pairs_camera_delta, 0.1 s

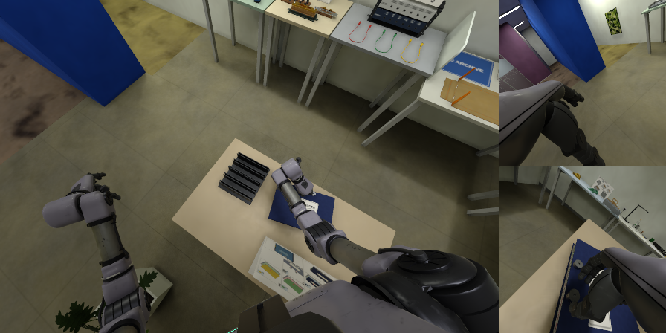R 284 118 934, 0 36 93, 84 51 -19, 42, tips 15 18 125, 23 75 126, 5 76 125, -11 40 66, -27 38 59. L -556 80 671, 0 22 98, 70 70 -16, 96, tips 15 12 123, 26 -105 124, 5 -106 125, -16 -106 122, -40 -102 103. Base. Camera 1766, 0 -36 -93

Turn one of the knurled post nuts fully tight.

R: position x=+11 y=+4 z=-1 rotation rx=+0.0 ry=-1.8 rz=-4.7 grip=-4 thumb thumb_x=+0 thumb_y=+1 thumb_z=+0 index index_x=+0 index_y=-1 index_z=+0 middle middle_x=+0 middle_y=+0 middle_z=+1 ring ring_x=+0 ring_y=+1 ring_z=-1 little little_x=+0 little_y=+0 little_z=+0 | L: position x=+0 y=+0 z=+0 thumb thumb_x=+0 thumb_y=+0 thumb_z=+0 index index_x=+0 index_y=+0 index_z=+0 middle middle_x=+0 middle_y=+0 middle_z=+0 | base forward=+0 left=+0 turn_left=+0.0
